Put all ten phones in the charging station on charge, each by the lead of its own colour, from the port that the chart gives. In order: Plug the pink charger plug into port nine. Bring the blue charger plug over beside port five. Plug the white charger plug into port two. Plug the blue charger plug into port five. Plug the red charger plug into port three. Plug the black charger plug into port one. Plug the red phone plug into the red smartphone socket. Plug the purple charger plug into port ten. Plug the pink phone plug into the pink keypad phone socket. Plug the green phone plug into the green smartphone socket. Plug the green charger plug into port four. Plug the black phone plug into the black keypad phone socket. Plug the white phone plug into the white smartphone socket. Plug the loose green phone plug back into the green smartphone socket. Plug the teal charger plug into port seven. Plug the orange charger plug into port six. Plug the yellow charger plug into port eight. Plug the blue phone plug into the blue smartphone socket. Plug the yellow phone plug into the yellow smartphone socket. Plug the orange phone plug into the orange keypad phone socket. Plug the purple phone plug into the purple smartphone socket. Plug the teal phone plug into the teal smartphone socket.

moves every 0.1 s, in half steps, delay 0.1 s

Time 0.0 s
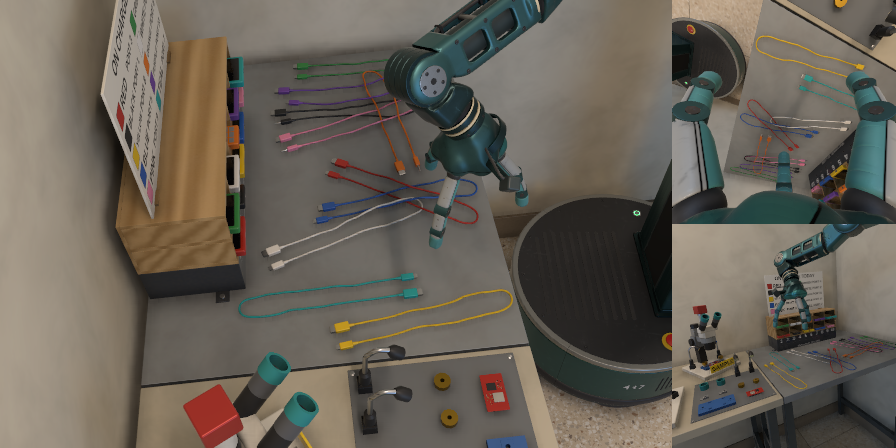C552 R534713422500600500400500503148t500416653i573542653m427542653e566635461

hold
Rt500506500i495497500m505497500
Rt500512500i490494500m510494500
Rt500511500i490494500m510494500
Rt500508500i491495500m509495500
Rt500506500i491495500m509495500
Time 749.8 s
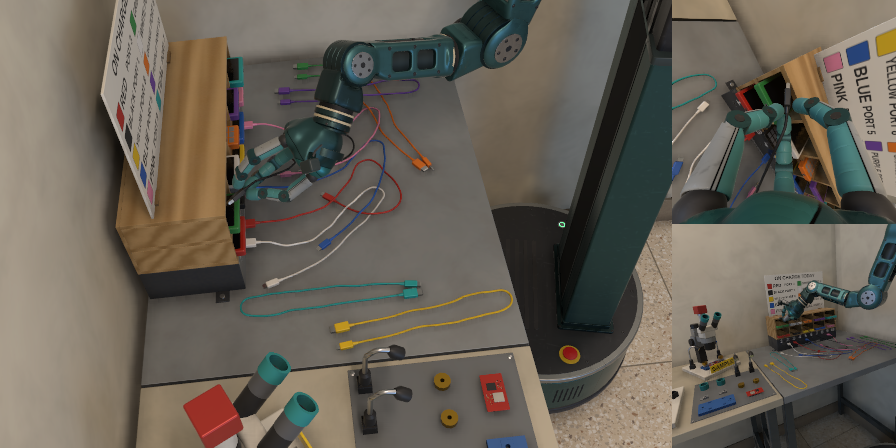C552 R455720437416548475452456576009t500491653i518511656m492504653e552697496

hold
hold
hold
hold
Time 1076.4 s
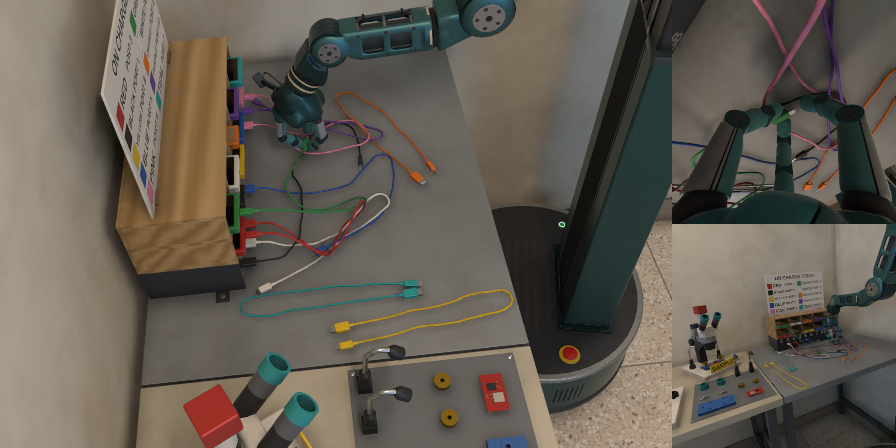C552 R469762504502599514592493539019t500488654i526515653m489506653e549690508

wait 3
R505502495
R511506491
R514510487
R512510487
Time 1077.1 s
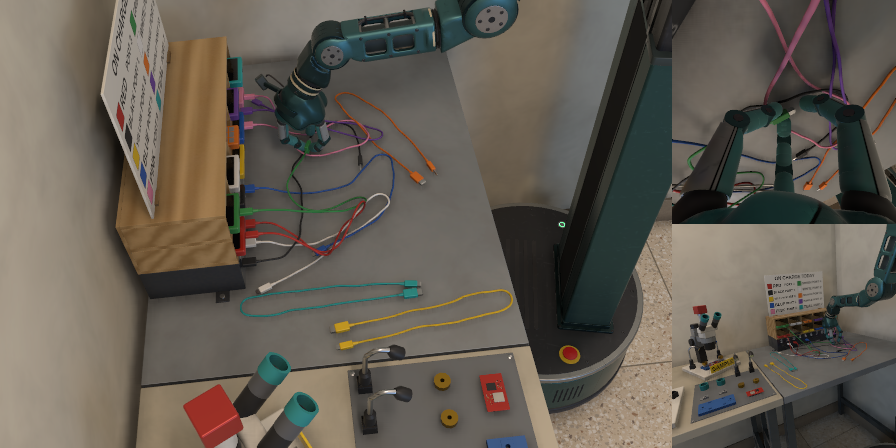C552 R472763502502599514592493539019t500489654i526515653m489506653e551691507

R507508491
R503508497
R500508500
R502508501
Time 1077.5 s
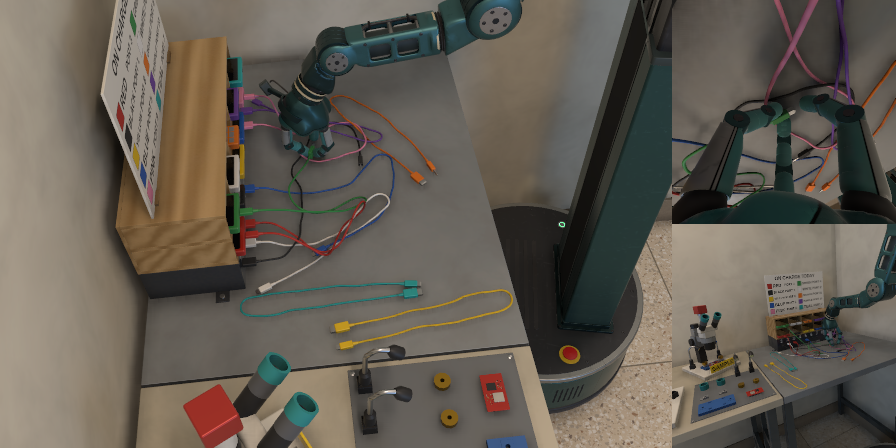C552 R472765501502599514592493539019t500489654i526515653m489506653e551691507

hold
hold
hold
Rt500495499m496502500
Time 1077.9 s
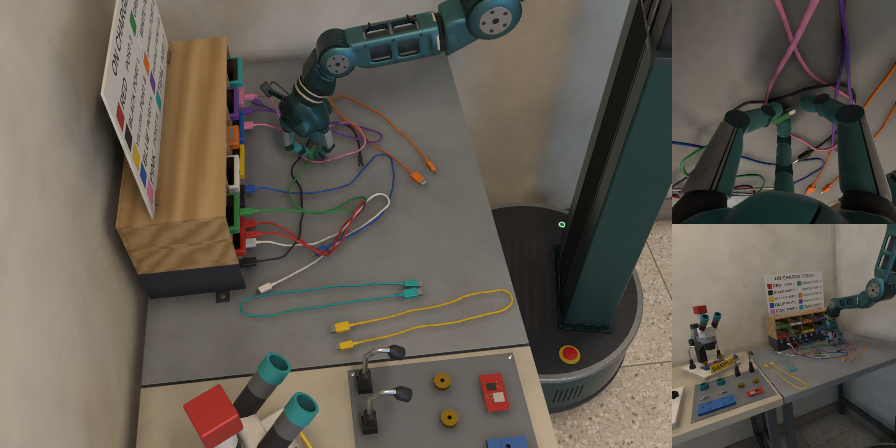C552 R472766501502599514592493539019t500489654i526515653m489506653e551691507

hold
hold
Rt500495499m496502500
Rt500495500m496502500
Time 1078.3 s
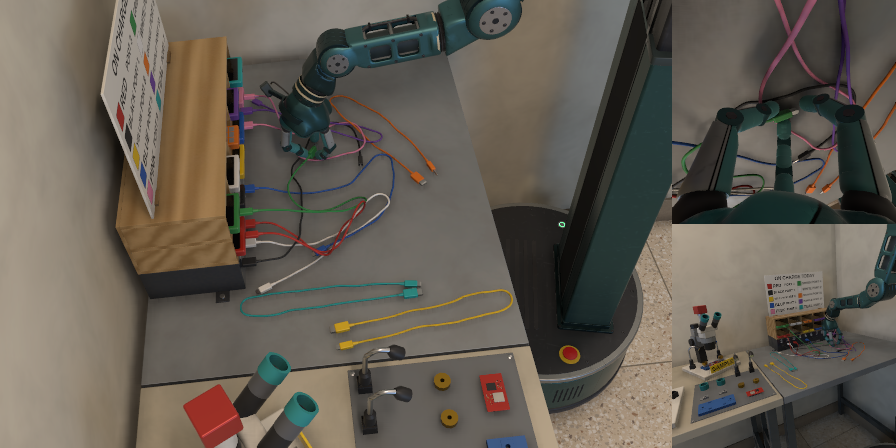C552 R472766501502599514592493539026t500483653i526515653m485509653e551691507

Rt500494500m496502500
Rt500497500
hold
hold
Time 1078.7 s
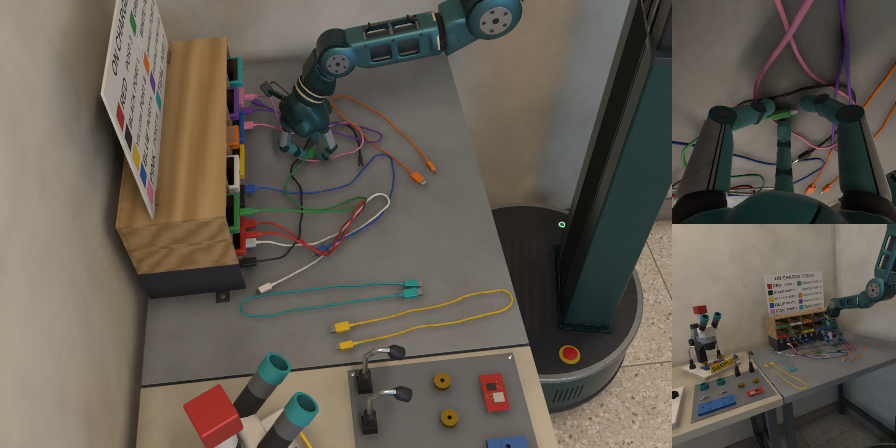C552 R472766501502599514592493539031t500479652i526515653m482510653e551691507

R500498500
R501480502
R505462505
R509450513
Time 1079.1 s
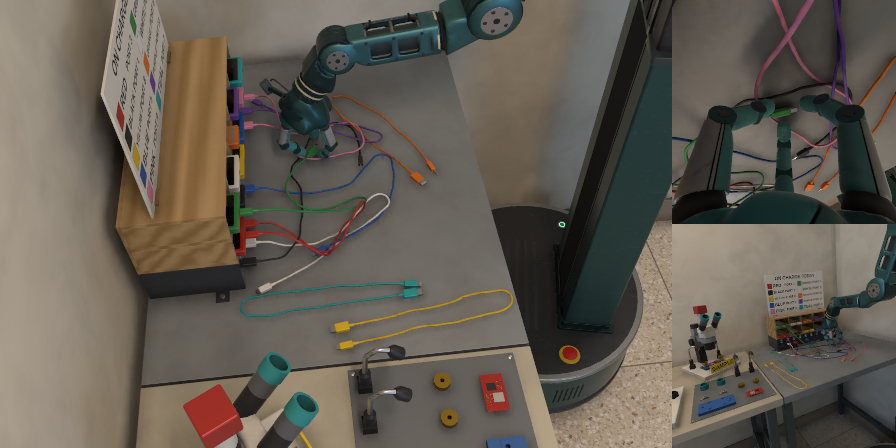C552 R473762502501599514592493539032t500478652i526515653m482511653e553692507

R515444521
R528446525
R538454521
R527474514
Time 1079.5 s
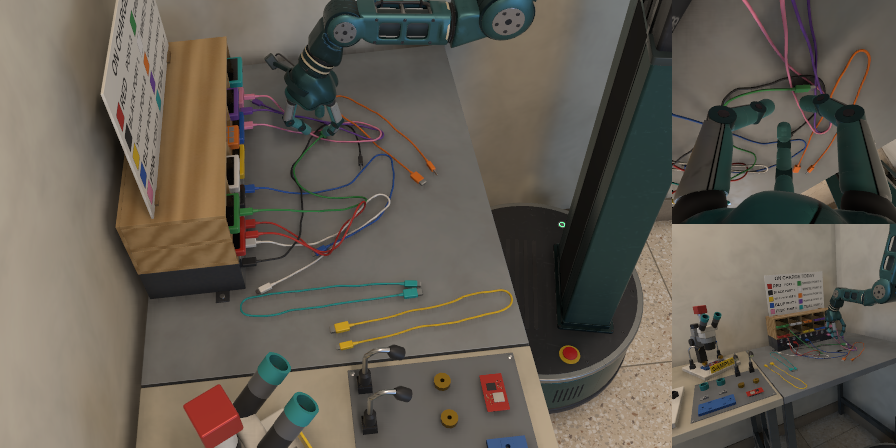C552 R478750506501599514592494539032t500478652i526515653m481511653e560694509

R509490505
hold
hold
hold
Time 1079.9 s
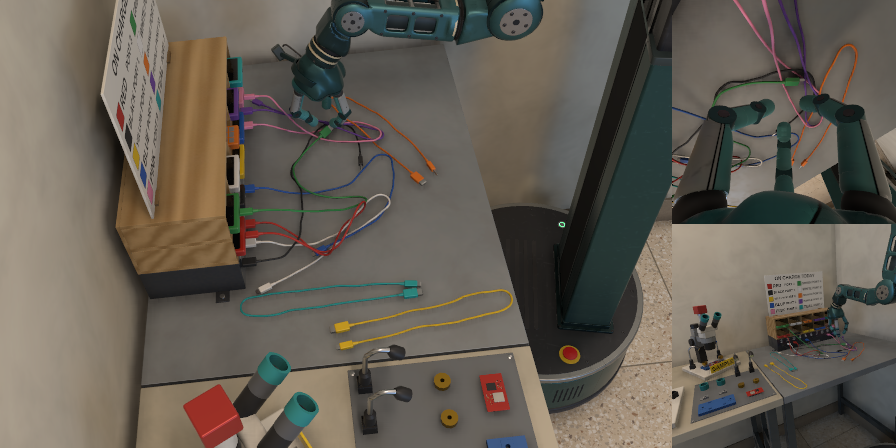C552 R479749507501599514592493539032t500478652i526515653m481511653e561694509

hold
hold
hold
hold
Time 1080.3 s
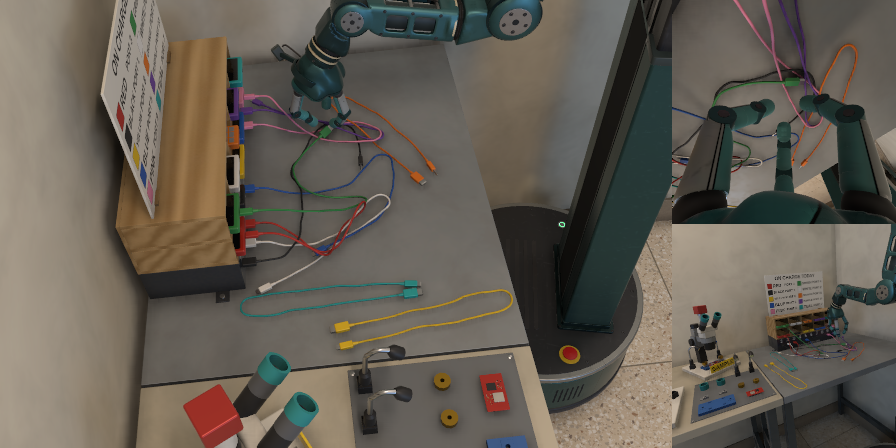C552 R479749507502599514592493539032t500478652i526515653m481511653e560694509

hold
hold
R503514513500508500500
R506528529500518500500
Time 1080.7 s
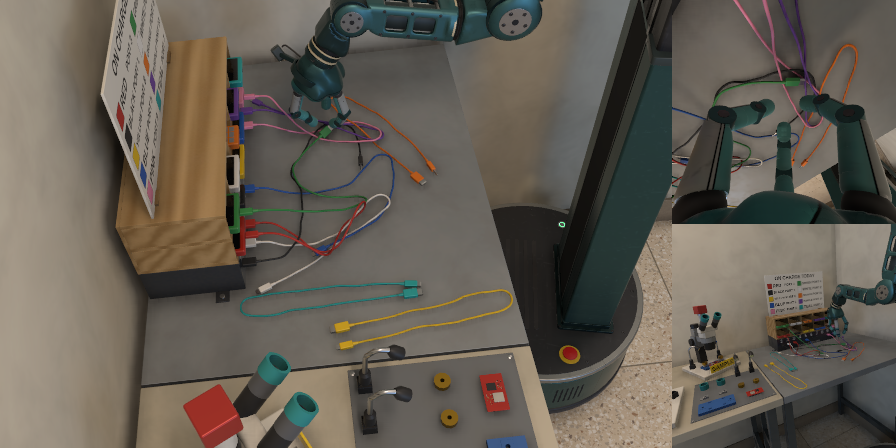C552 R480751509502599514593493536032t500478652i526515653m481511653e561694509

R509534536500524500500
R507532533499522502500
R505520520500514500500
R502508509
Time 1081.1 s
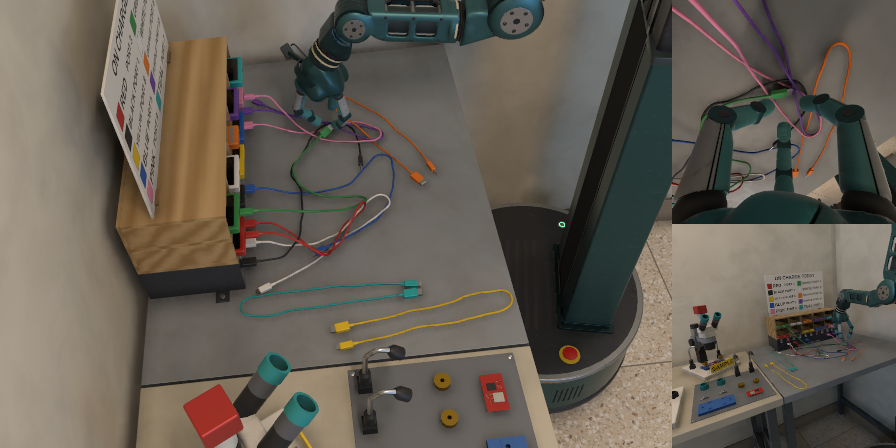C552 R481756514504599513597493523032t500478652i526515653m481511653e562694510

hold
hold
hold
hold
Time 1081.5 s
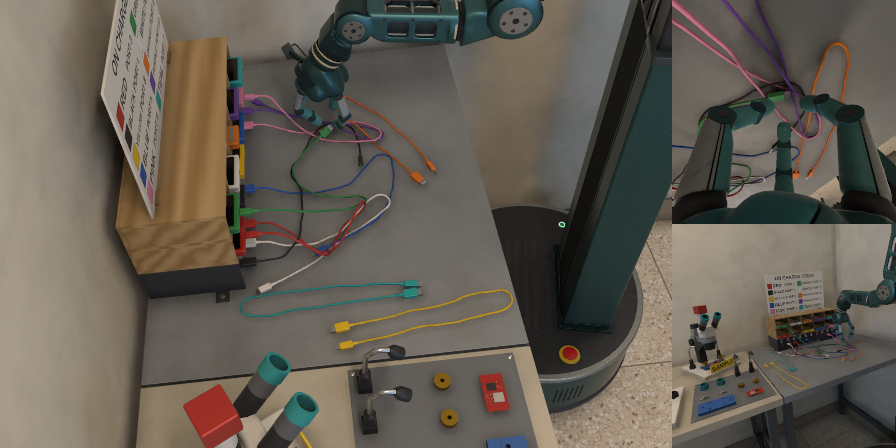C552 R481757514504599513597493523032t500478652i526515653m481511653e561694510

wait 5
Rm496502500
hold
hold
hold
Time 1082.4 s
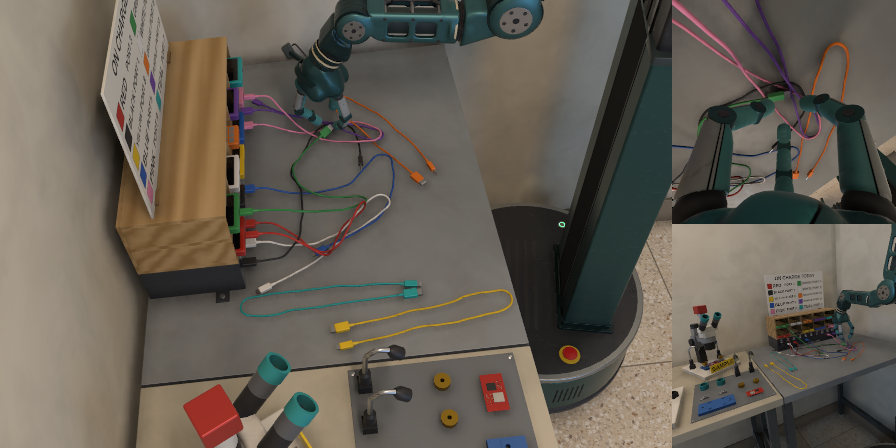C552 R481757514504599514597493523035t500478652i526515653m478513653e562694510

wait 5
R497514510502504509500
R493528519504508516500
R496528515
R498518506
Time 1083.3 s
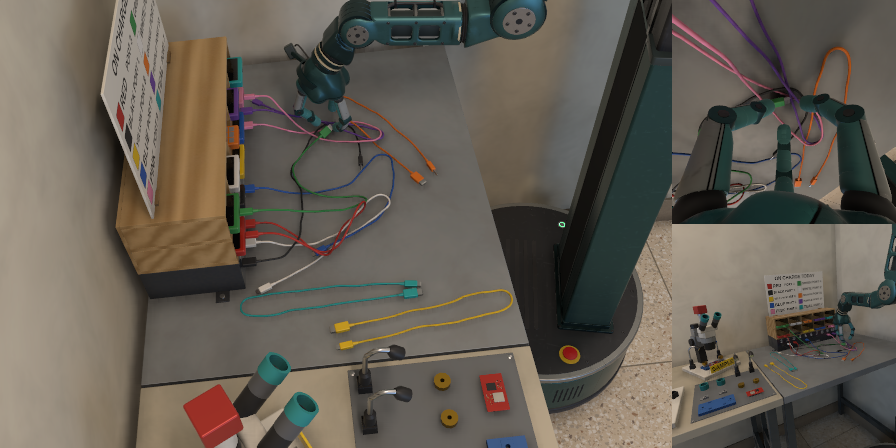C552 R480760517498599515598499520035t500478652i526515653m478513653e564694510

R499516502
R498516499
R500516500
R500514500
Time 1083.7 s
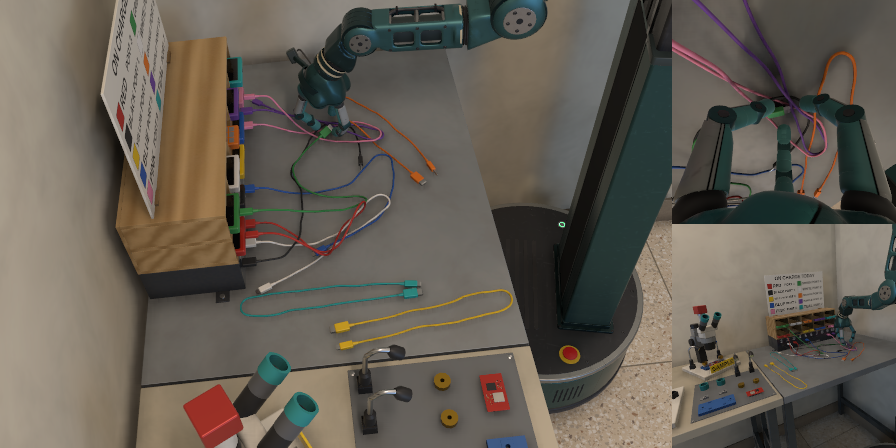C552 R480764517498599515598499520035t500478652i526515653m478513653e563694510

hold
R500502500
hold
hold
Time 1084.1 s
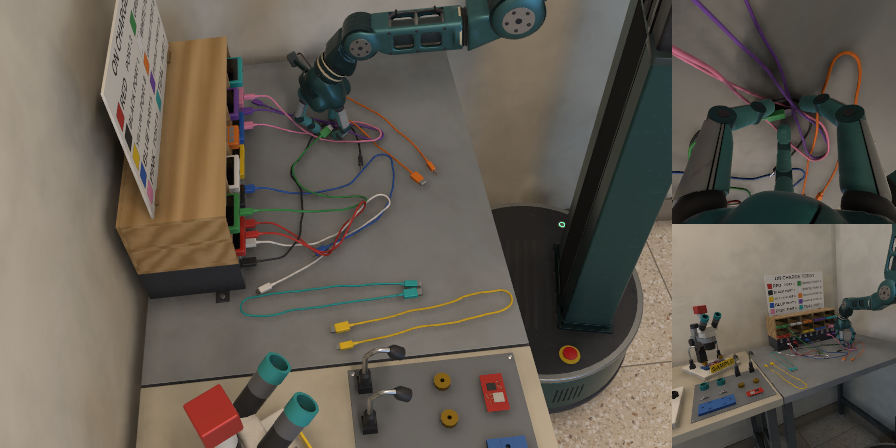C552 R480765517498599515598499520035t500478652i526515653m478513653e563694510

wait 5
Rt500504500m505497501
hold
Rm505497500
Rm507496499
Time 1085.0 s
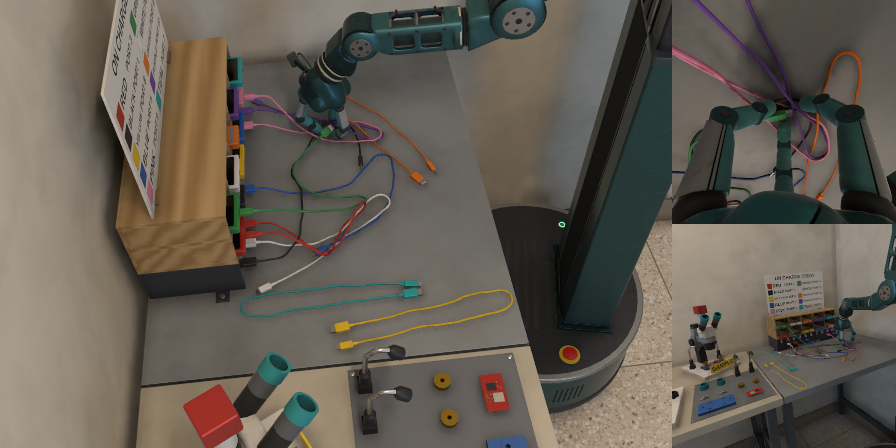C552 R480765517498599515598499520030t500481652i526515653m481511654e563694510

hold
Rt500501500m506497498
Rt500502500m507496497
Rm508495497
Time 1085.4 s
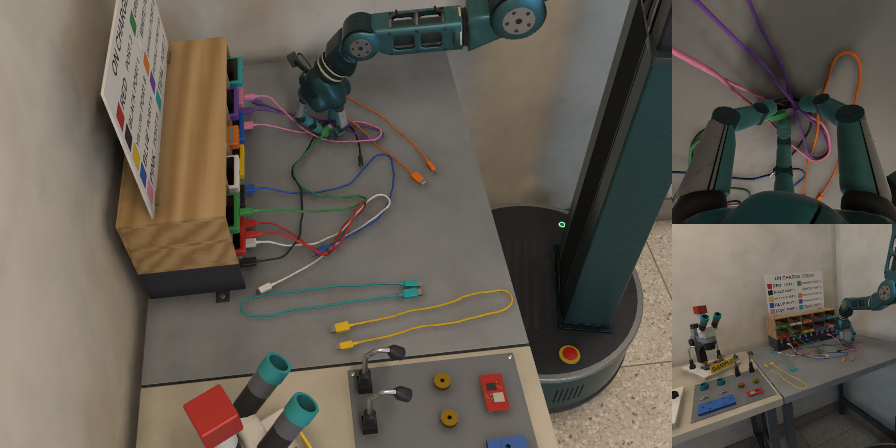C552 R480765517498599515598499520025t500481653i526515653m488507652e563694510

Rt500503500m507496497
Rt500504499m505497498
Rt500505498m503498498
Rm501499499
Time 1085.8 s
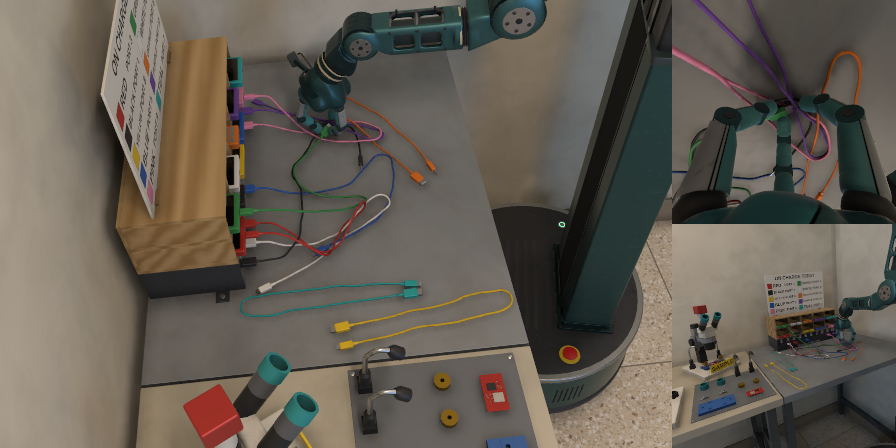C552 R480765517498599515598499520023t500482653i526515653m490506652e563694510

Rt500501499m495503500
hold
Rt500500499m495503500
Rm495503499
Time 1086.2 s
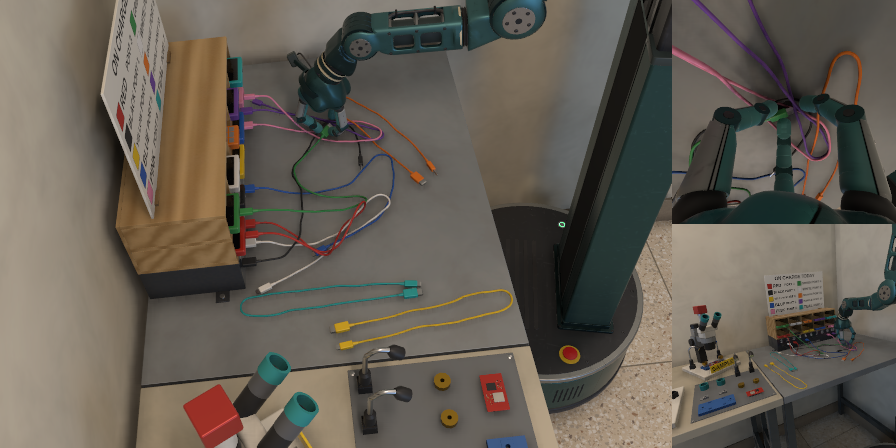C552 R480765517498599515598499520026t500482652i526515653m486508652e563694510

Rm495503500
Rm497502501
hold
Rt500500501
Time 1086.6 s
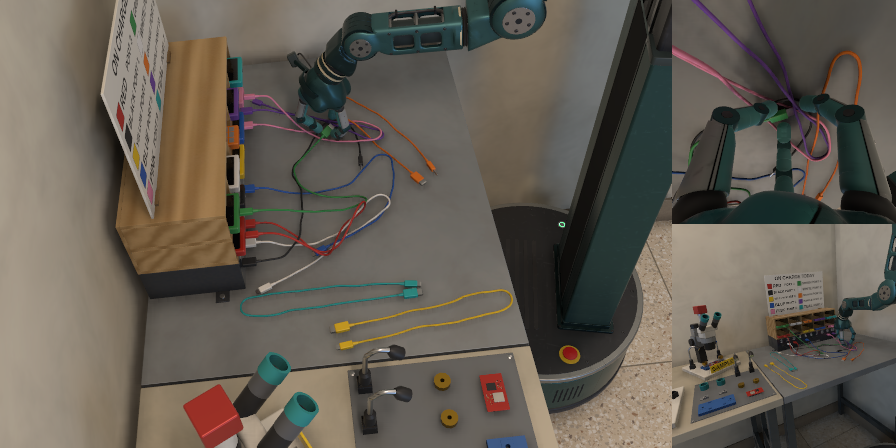C552 R480765517498599515598499520030t500482652i526515653m481511652e563694510

hold
hold
hold
R500504500505502504500
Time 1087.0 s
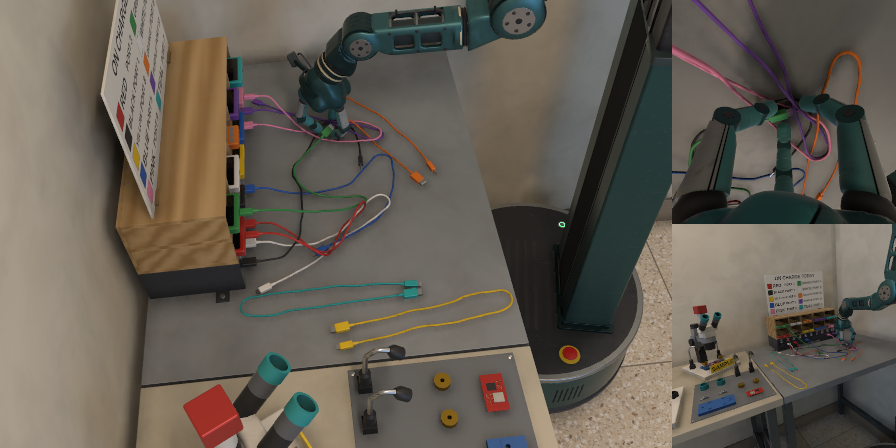C552 R480765517498599515598499520030t500482653i526515653m481511653e563694510

R501506498510502507500
hold
hold
hold
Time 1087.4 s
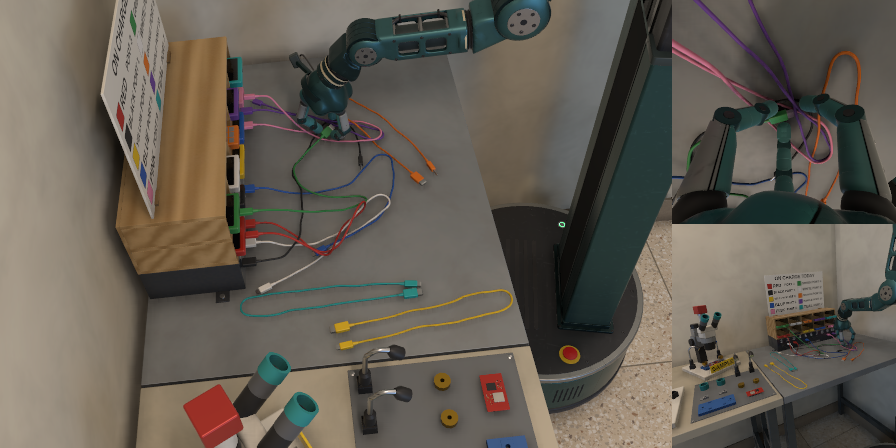C552 R480765517494598520598502519029t500482653i526515653m481511652e564695510

Rm500500501
hold
Rm499500501
hold
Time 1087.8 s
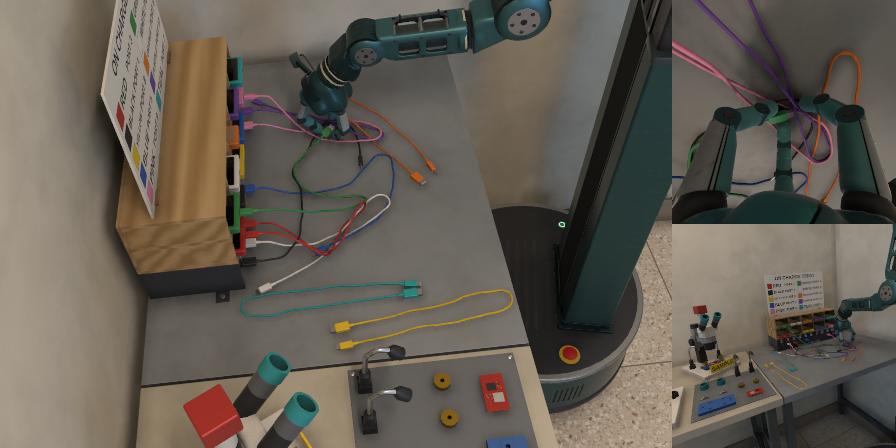C552 R480765517494598520598502519029t500482653i526515653m482511653e564695510

Rm498501501
Rm505497501
hold
hold
Rm505497500
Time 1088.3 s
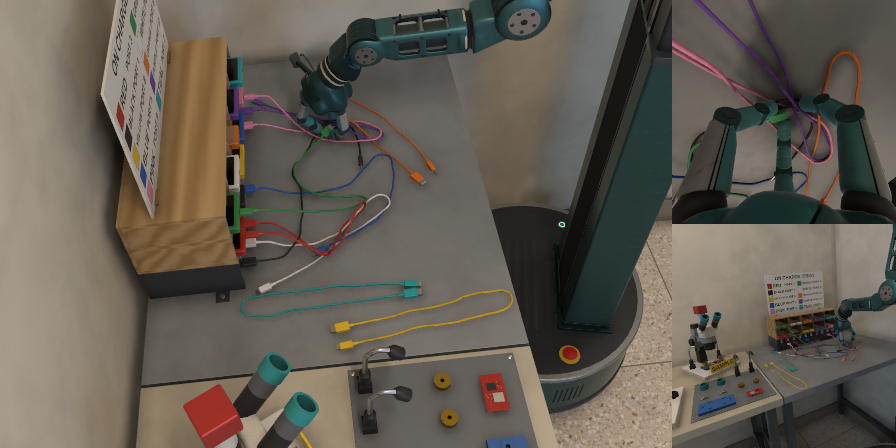C552 R480765517494598519598502519027t500482653i526515653m485509653e564695510

Rt500500499m506497499
Rt500501499m507496498
R499506502t500502499m507496497
Rt500503499m506496496
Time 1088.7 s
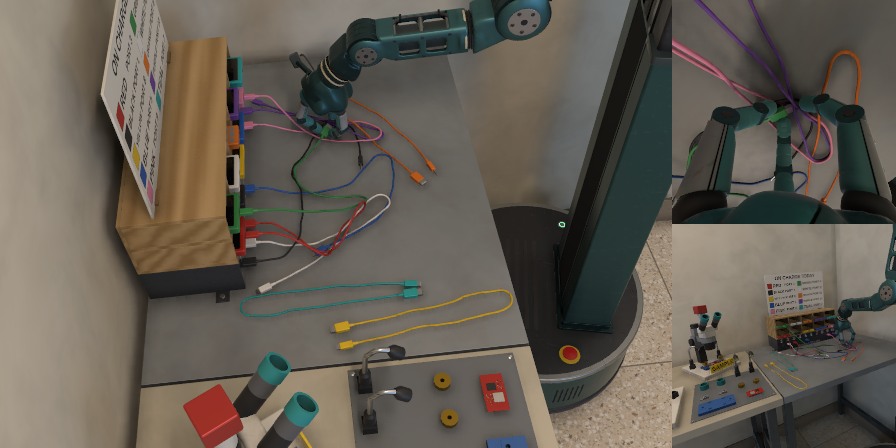C552 R480765517495598519598502519025t500481652i526515653m488507653e564695510

Rt500504499m504498497
Rt500506499m502499498
Rt500506499m502499498
Rt500506499
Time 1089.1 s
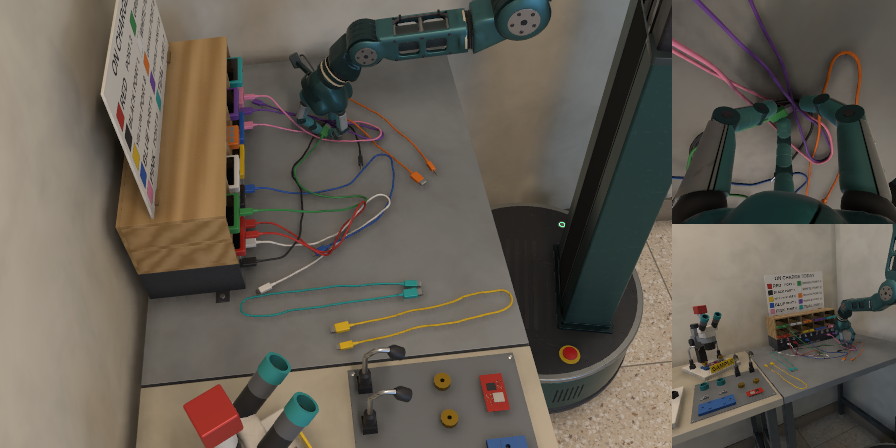C552 R479766517494598520598502519025t500482653i526515653m487507653e564694510

hold
R502504501
R502500499
R501494498
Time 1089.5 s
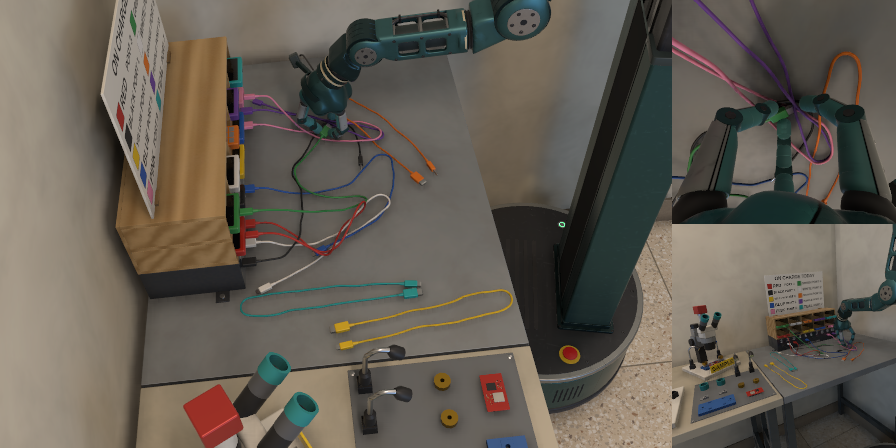C552 R479765517494598520598502519025t500483653i526515653m487508653e564695510

R499490496
R498484493t500497500m500500501
R497470489t500494500m501499501
R497462487t500493499
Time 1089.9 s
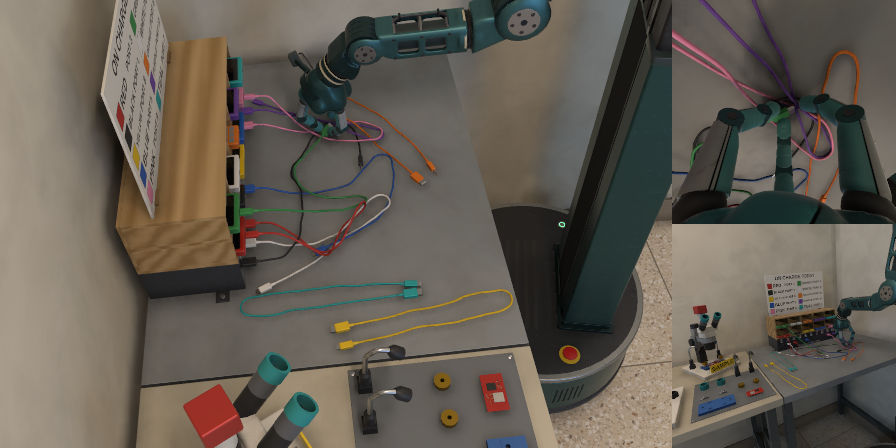C552 R479763516495598520598501519024t500484653i526515653m487507653e565695509

R498472491t500498500
Rt500501500
Rt500503500m500500499
Rt500502500
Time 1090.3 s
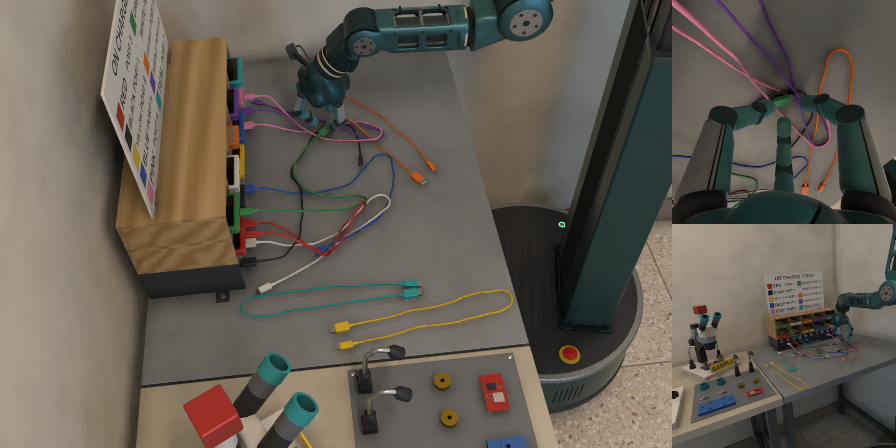C552 R479758514495598520598502519025t500480652i526515653m488507653e565695509

R498500499
hold
hold
hold
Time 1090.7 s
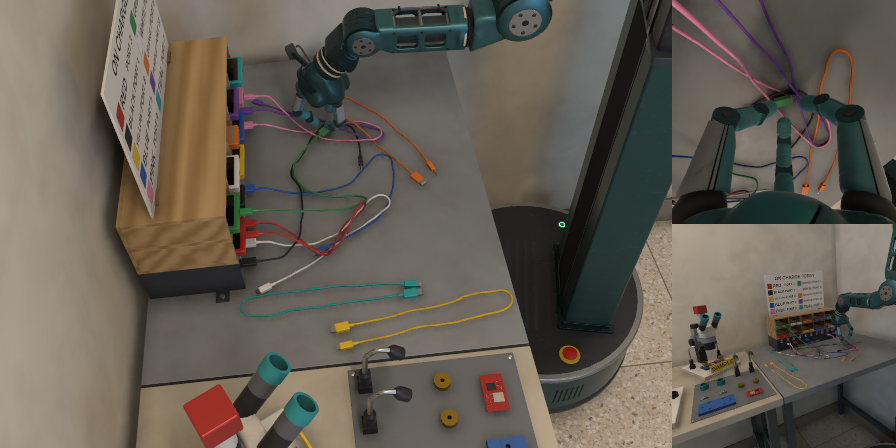C552 R479758514495598520598501519025t500482652i526515653m488507652e565695509

hold
Rt500497500m495503500
hold
Rt500497500m494503500
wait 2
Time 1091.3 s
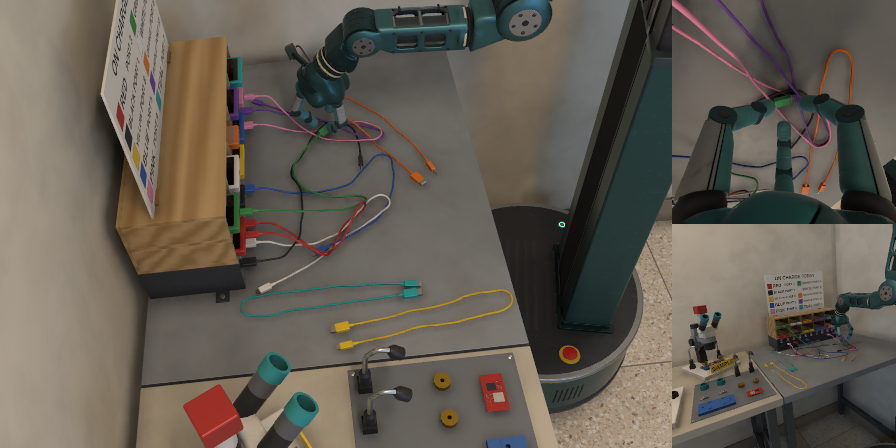C552 R479758514495598520598501519031t500478652i526515653m482510652e565695509

hold
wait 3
R503518513499498498500
R504534522495498495500
R503532518
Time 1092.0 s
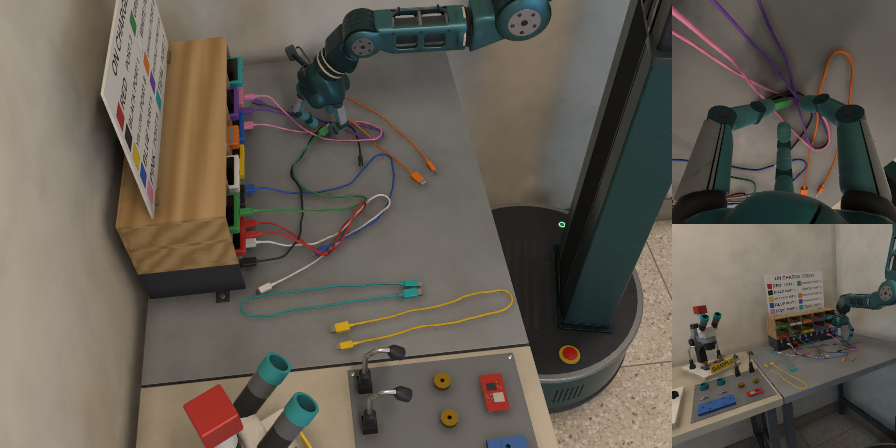C552 R479762516497598518598500520032t500478652i526515653m482511652e564694510

R500520506
R498514501
R500512500
R500508500
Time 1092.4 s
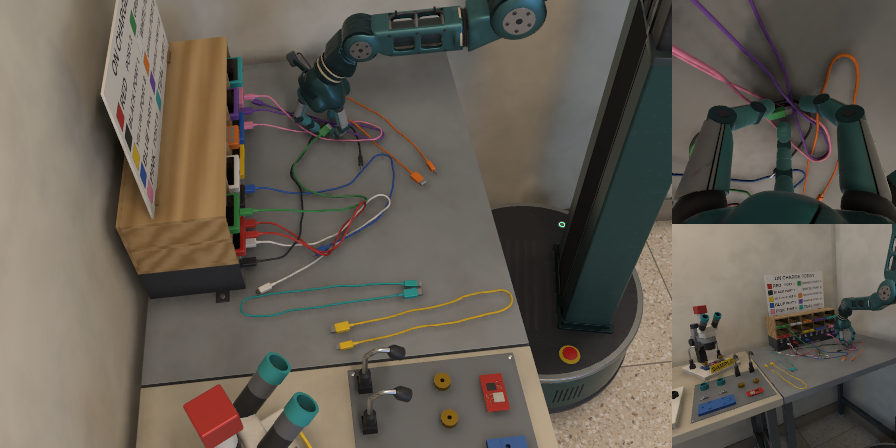C552 R479765517497598518598500520032t500478652i526515653m482511652e563694510

hold
hold
Rm499501501
hold
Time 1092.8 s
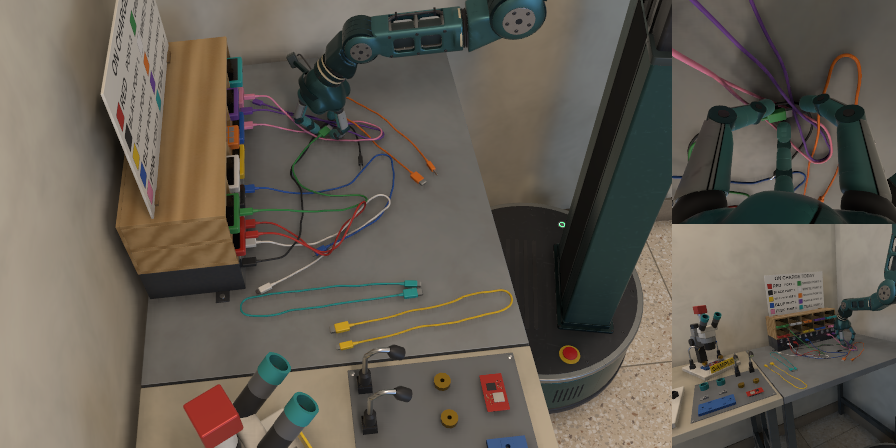C552 R479766517497598518598500520032t500478652i526515653m482511652e563694510

Rm498501502
Rm497501502
hold
Rm496502501
Rt500506500m503498500
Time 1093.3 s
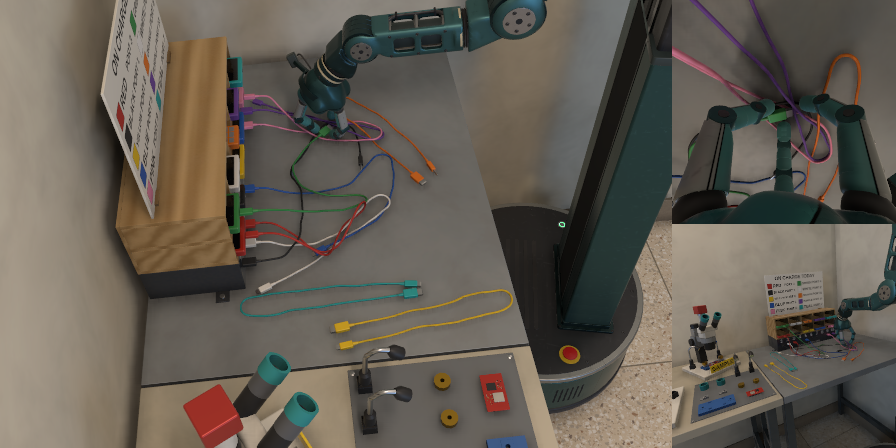C552 R479765517497598518598500520032t500478652i526515653m482510653e563694510

Rm505497500
hold
R500502500t500504500m505497501
Rt500505499m506497499
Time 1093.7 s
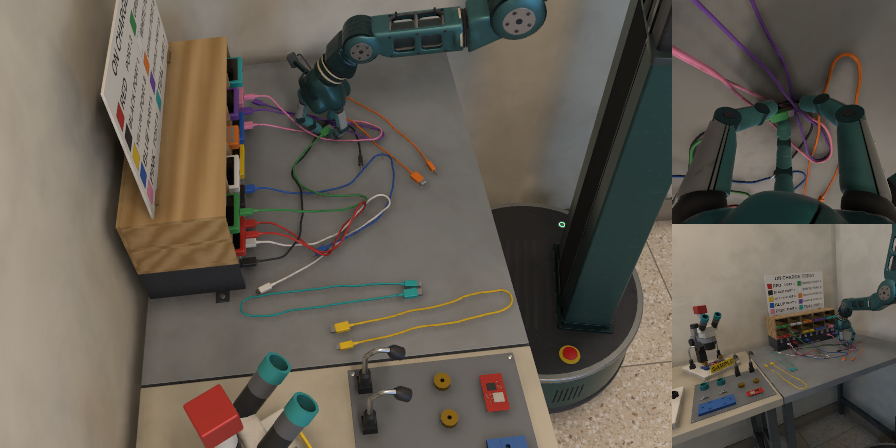C552 R479765517497598517598500520027t500482653i526515653m484509653e563694510

Rt500507498m507496498
Rt500508497m507496496
Rt500509496m506497496
Rm505497497
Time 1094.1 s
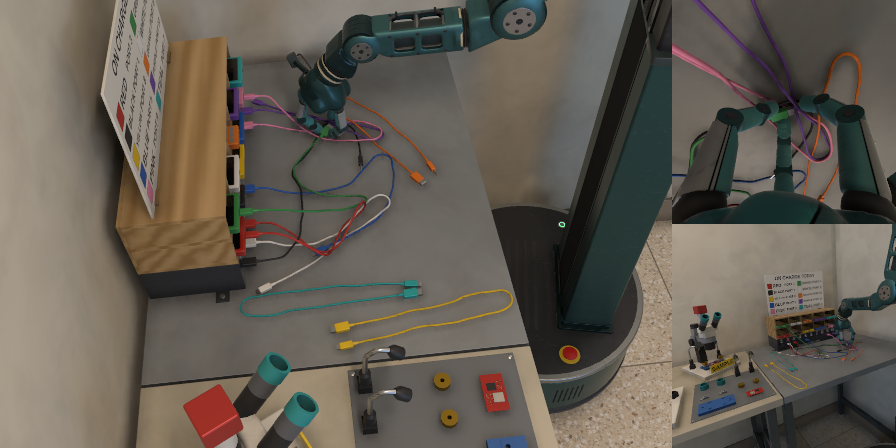C552 R479765517497598517598500520025t500484653i526515653m485508653e563694510

Rt500509495m505497497
Rt500508495
Rt500507496
Rt500504498m507496496
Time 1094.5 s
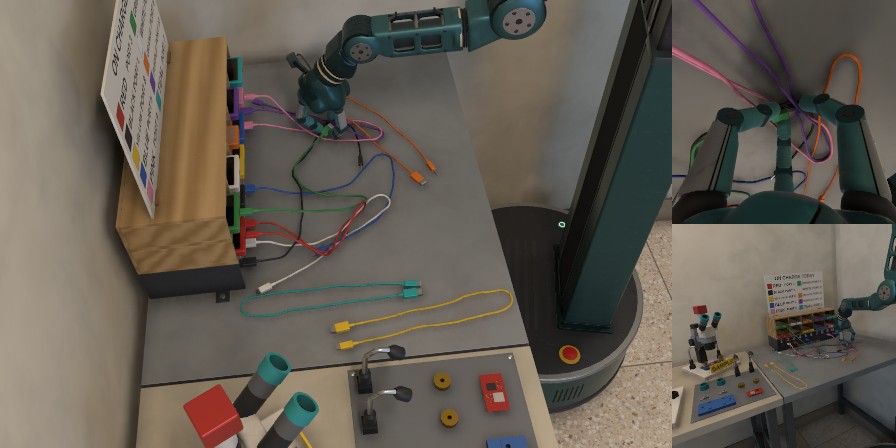C552 R479765517497598517598500520024t500486651i526515653m484509653e563694510

R500502500499500496500t500501500m509495496
R498506501497500481500
R495508503496500472500
R498506501498500479500
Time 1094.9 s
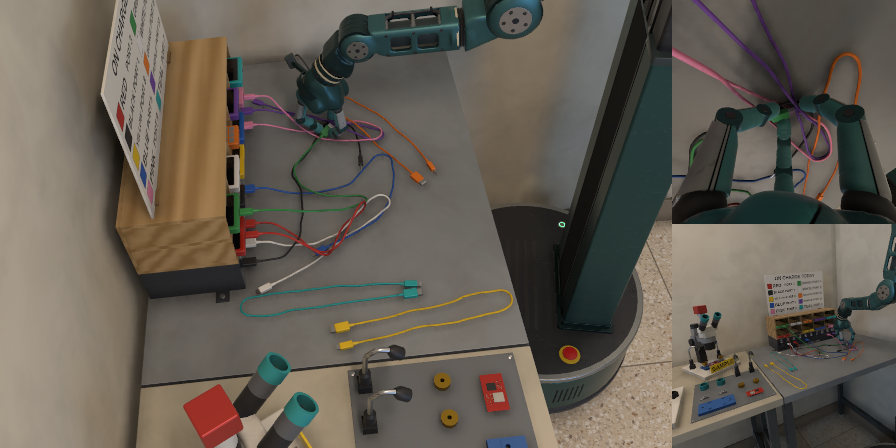C552 R479765517505599516598492520024t500485652i526515653m486508652e556693510

hold
hold
hold
hold
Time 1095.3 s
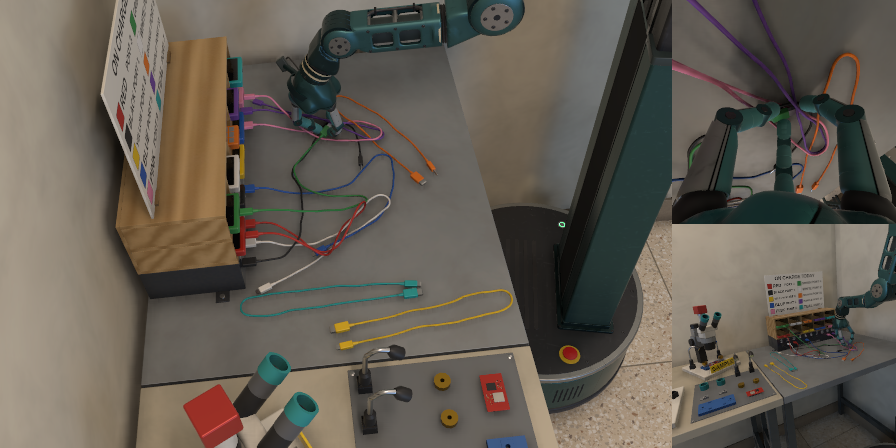C552 R479765517511598515597486520023t500485652i526515653m487507652e554692510

hold
R502508501
hold
Rt500499501m497502502
Rt500493500m495503500
Rt500494498
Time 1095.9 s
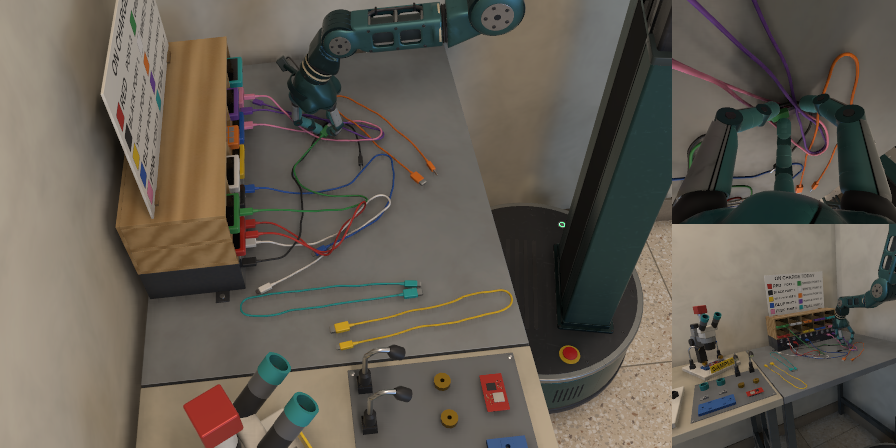C552 R479765517511598516597486520024t500484652i526515653m487507651e554692510

Rt500494498m495503499
Rt500493498m495503499
Rt500490502m495503500
Rt500494503m496502501
